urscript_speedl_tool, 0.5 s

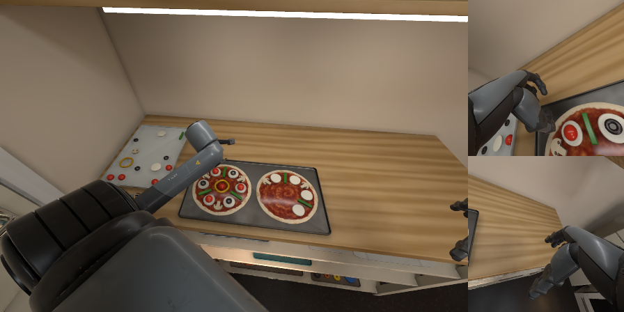R 446 358 128, 0 100 0, 71 0 71, 96, tips 17 -13 122, 29 106 123, 6 107 125, -18 107 121. L -94 534 490, 1 100 0, 17 -1 -99, 19, tips 17 -22 108, 26 -72 109, 6 -44 75, -13 -40 67. Base. Head 38 48. Camera 1451, 0 74 67, 100 0 0

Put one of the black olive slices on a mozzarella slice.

speedl(in_tool([0.000, 0.000, 0.000, 0.00, 0.00, 0.00]), a=5) # right
rq_move(0) # right
set_thumb([0.000, 0.000, 0.000]) # right
set_index([0.000, 0.000, 0.000]) # right
set_middle([0.000, 0.000, 0.000]) # right
set_ring([0.000, 0.000, 0.000]) # right
speedl(in_tool([-0.284, -0.050, 0.019, 0.00, 0.00, -0.06]), a=5) # left
rq_move(208) # left
set_thumb([0.000, -0.003, 0.001]) # left
set_index([0.000, 0.002, 0.002]) # left
set_middle([0.000, -0.001, 0.000]) # left
set_ring([0.000, 0.000, 0.002]) # left
set_base([0.000, 0.000, 0.000])
set_head([0.00, 0.00])
